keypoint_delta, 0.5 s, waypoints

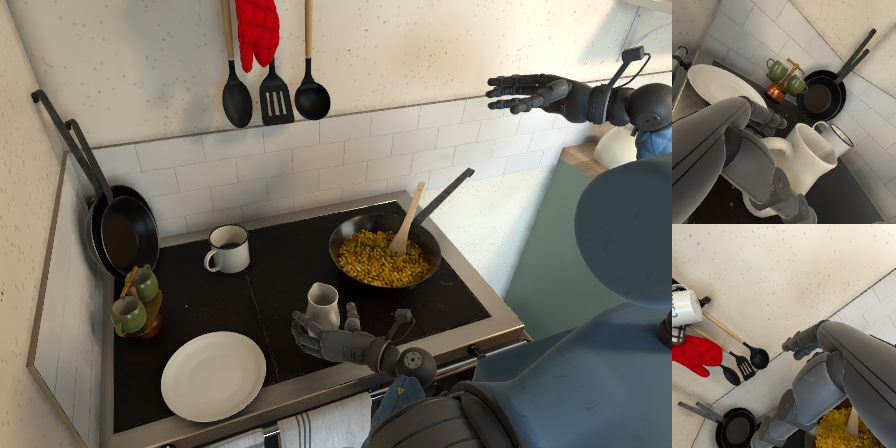R 312 311 769, -98 20 -5, -3 9 100, 96, tips 17 -13 122, 29 106 124, 6 107 125, -18 107 121. L 0 722 612, -34 25 91, 94 0 35, 96, tips 17 13 122, 29 -105 124, 6 -107 125, -18 -107 121. Camera 803, 2 62 78, 100 -3 0

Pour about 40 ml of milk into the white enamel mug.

R500500500 L498525510501490503500490504t500500500i500498500m500500500r500500500
